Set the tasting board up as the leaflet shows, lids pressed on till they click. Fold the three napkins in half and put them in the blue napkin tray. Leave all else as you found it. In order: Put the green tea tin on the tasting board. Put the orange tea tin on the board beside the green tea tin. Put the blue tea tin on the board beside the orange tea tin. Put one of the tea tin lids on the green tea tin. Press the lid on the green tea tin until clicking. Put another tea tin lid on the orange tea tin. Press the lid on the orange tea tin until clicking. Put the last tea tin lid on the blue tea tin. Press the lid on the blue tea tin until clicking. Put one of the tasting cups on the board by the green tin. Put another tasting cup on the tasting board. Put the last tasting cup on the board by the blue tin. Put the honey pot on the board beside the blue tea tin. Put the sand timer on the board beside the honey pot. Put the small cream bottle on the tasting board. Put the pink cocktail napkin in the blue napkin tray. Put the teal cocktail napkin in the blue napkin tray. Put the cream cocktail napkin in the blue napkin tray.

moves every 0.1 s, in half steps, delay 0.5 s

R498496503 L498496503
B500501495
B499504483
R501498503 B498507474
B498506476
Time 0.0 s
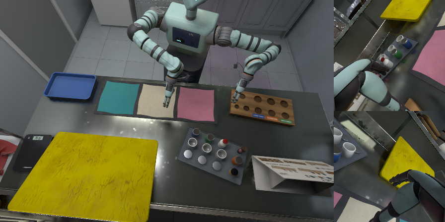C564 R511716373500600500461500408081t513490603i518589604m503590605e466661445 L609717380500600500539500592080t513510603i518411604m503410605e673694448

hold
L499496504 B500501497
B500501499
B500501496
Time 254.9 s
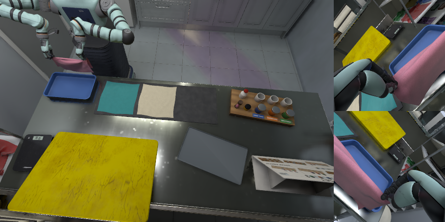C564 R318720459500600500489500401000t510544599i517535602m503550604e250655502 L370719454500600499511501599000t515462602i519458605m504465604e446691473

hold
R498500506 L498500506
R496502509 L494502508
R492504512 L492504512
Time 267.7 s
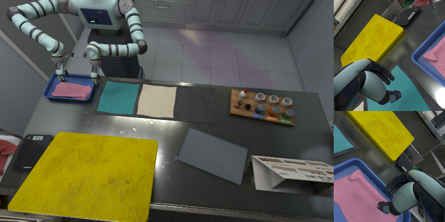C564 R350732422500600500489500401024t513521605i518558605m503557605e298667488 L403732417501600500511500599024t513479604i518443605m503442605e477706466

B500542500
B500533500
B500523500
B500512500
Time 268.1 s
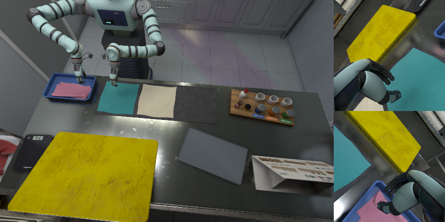C564 R379732419500600500489500401024t513521605i518558605m503557605e325667485 L432732414500600500511500599024t513479604i518443605m503442605e504706463

hold
hold
hold
hold
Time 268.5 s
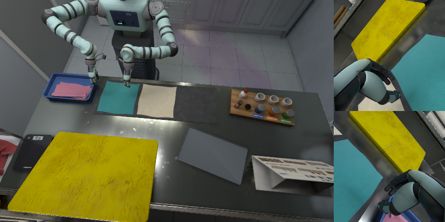C564 R396732417500600500489500401024t513521605i518558605m503557605e340667484 L449732412500600500511500599024t513479604i518443605m503442605e519706462

hold
R504504498t500497500i500503500m500504500 L504504498t500504500i500496500m500497500
R500512493t500491500i500508500m500509500 L502512494t500509500i500491500m500491500
R498522489t500491500i500509500m500510500 L498522489t500509500i500491500m500491500
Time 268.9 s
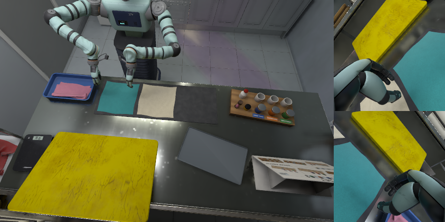C564 R397732417500600500489500401024t513521605i518558605m503557605e341667484 L449732412501600500511500599024t513479604i518443605m503442605e520706462

R498528484 L497528483
R499536480m500503500 L500536478
R501542477 L501542477499500502500
R502544475 L502544475
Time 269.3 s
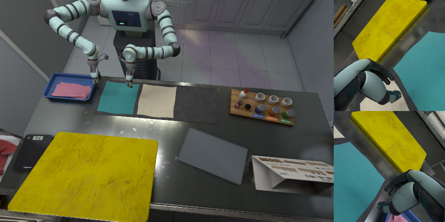C564 R398733417500600500489500401028t513519605i518560605m503559605e342668483 L450733411500600500511500599028t513481604i518441605m503440605e520707462

R499544476 L501544477
R498546482 L501546481
R499544487 L499546487
R501538496 L499540494
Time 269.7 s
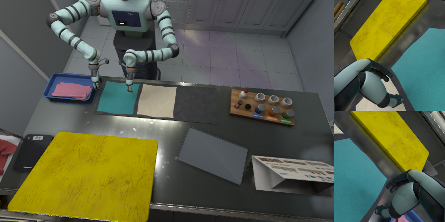C564 R397741412500600500489500401043t513512605i518567605m503568605e344674480 L450741407501600500511499599043t512488604i518433605m503433605e518711463

R500532500 L500532500
R501522503 L501522503
R501514503 L501514503
R501506503 L501506503
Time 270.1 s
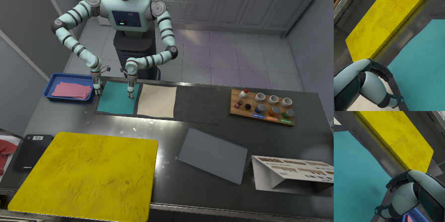C564 R397751407500600501489501401044t513512605i518568605m503568605e347681477 L450751401500600500511500599043t512488604i518433605m503433605e516716464

hold
hold
hold
R501498503 L501498503
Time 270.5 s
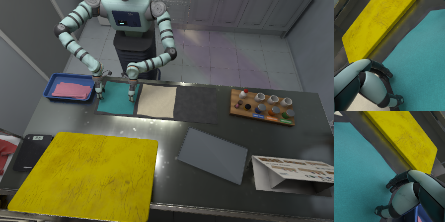C564 R397758407500600500489500401044t513512605i518568605m503568605e348685476 L450758401500600500511500599043t512488604i518433605m503433605e515719465

R499500502
R499504502 L501498503
R501506503 L501500503
R501504503
R501504503
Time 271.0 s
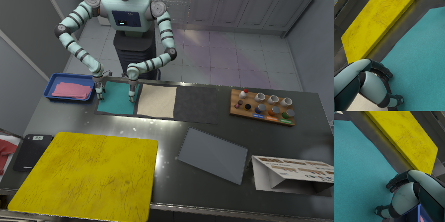C564 R397759407500600500489500401044t513512605i518568605m503568605e348685476 L450759401500600500511500599043t512488604i518433605m503433605e515719465

R501506503 L499500502
hold
hold
Rt500499500 L502500501
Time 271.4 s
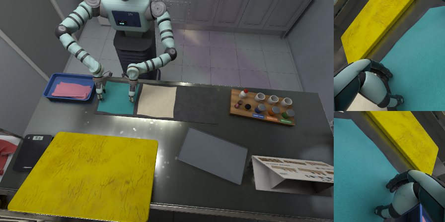C564 R397761406500600500489500401044t513511605i518568605m503568605e349686476 L450760401500600500511500599043t512488604i518433605m503433605e515720465

R501504503 L502500501
L500500500
L500500500
Rm501500501 L501502503
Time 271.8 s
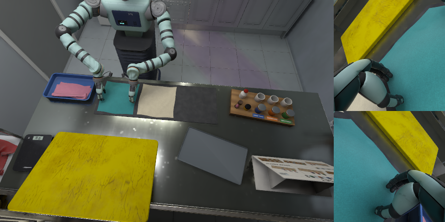C564 R397761406500600500489500401044t513511604i518568605m503568605e349686476 L449760401500600500511500599043t512488604i518433605m503433605e515720465

Ri500500501
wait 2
R501504503 Lt501501500
Lm500499501
hold
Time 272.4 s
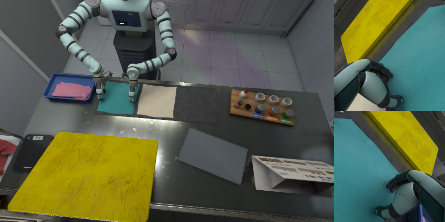C564 R397761406500600500489500401044t513511604i518567605m503568605e349686476 L450761401500600500511500599043t512489604i518433605m503433605e515720465

Ri499500499
Rm500500501 L502504501
Lt501501501
Rt500505500i500495500m500495500 Lt500495500i500505500m500505500
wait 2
Rt500505500i500496500m500499500 L501502503t500495500i500504500m500501500
Ri500496500 Lt500495500i500504500
Ri500496500 Lt500495500
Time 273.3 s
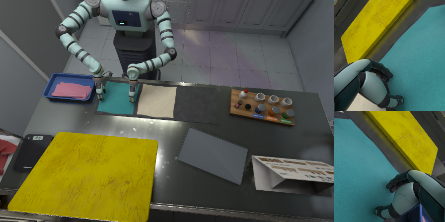C564 R397761407500600499489499401044t513511604i517567605m503568605e349686476 L450761401500600499511501599043t513489605i518433605m504433605e515720465

Rt500505500i501496500m500499500 L500504500t500495500i500504500
Rt500505500i501496500 L500504500t500495500m500501500
Rt500506500i500496500m500499500 Lt500499500i500504501
Rt500506500i500496500 Li500504501
